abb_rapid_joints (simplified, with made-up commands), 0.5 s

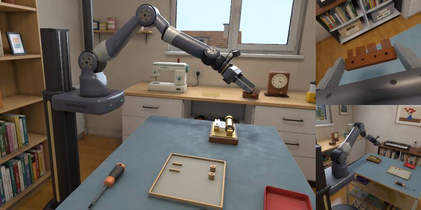R joints -4 58 57 -45 14 -128, 827 16 236, 81 -12 -57, -16 -99 -1, 95. Torso joints 580. Base. Camera 777 -1079 422, -31 92 -26, 95 32 2
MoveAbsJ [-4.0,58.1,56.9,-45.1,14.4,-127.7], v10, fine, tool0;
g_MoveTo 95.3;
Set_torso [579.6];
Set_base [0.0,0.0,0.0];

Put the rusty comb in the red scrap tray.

MoveAbsJ [-3.9,58.0,56.9,-45.1,14.2,-127.7], v200, fine, tool0;
g_MoveTo 85.9;
Set_base [-1.1,-82.8,0.5];
